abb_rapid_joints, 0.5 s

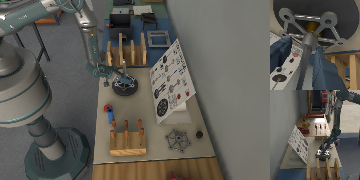R joints 19 63 117 -33 -46 0, 601 -89 78, 69 18 -70, -25 97 0, 46. Torso joints 375. Base. Camera 291 -896 944, 28 59 -75, 90 -43 1
MoveAbsJ [18.6,63.3,117.0,-33.3,-46.0,-0.1], vmax, fine, tool0;
g_MoveTo 46.2;
Set_torso [375.2];
Set_base [0.0,0.0,0.0];

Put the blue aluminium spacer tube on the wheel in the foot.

MoveAbsJ [23.4,58.4,132.4,-26.0,-55.2,-7.2], vmax, fine, tool0;
Set_base [-0.1,0.0,0.0];
